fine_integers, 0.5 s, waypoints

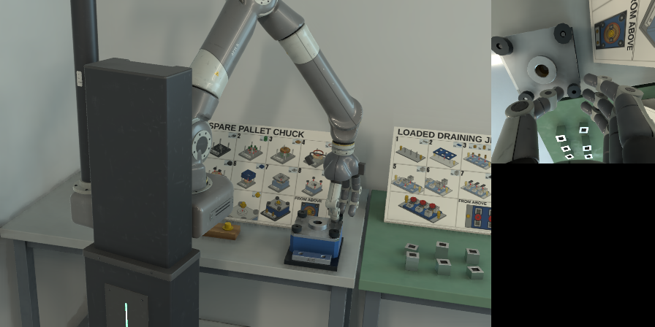R 459 -266 856, 4 0 -100, 100 0 4, 34, tips 0 -29 176, 30 27 178, 0 28 178, -30 27 178. Base. Camera -1125 -732 1575, 85 41 -34, 44 -90 3
45928,-26572,85647,22027,22010,357,3393,0,-2931,17567,3034,2716,17804,0,2792,17777,-3034,2716,17814,0,0,0

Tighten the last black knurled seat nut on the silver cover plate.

45928,-26572,85047,18741,24902,404,3394,0,-2867,17555,3034,2673,17759,0,2802,17771,-3034,2708,17819,38,-10,-7
